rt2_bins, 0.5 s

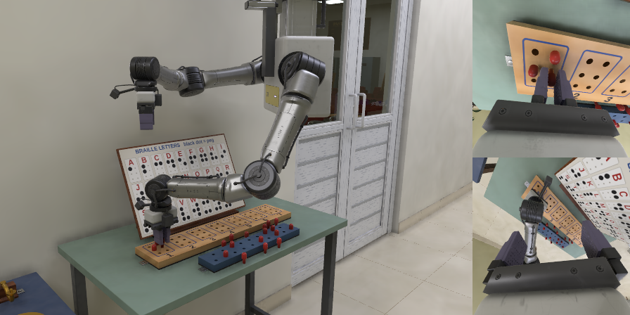R 540 177 396, 0 0 -100, 0 -100 0, 94. L 505 252 30, 0 0 -100, -82 -57 0, 14. Base. Camera 457 1499 581, -15 -96 -22, -99 15 1

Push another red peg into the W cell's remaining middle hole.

0 128 128 128 128 128 128 0 128 128 114 128 128 128 254 128 128 128
